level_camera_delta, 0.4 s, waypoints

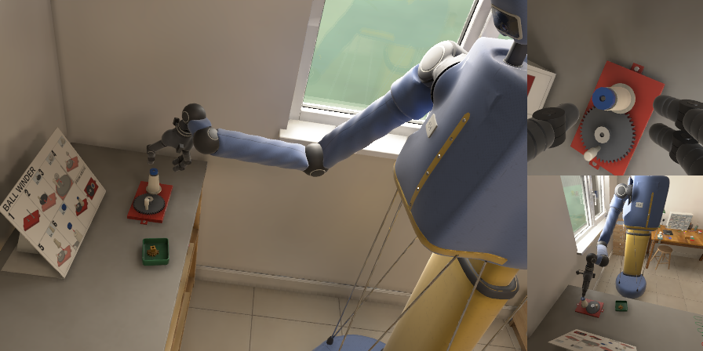R -206 1066 1393, -38 91 19, 90 31 30, 70, tips 0 -47 177, 15 46 178, -15 46 178. Base. Camera 1237, 9 61 79, 99 -14 0

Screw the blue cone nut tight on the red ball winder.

R529489496532466516501t500500500i500500500m500501500 B500500500
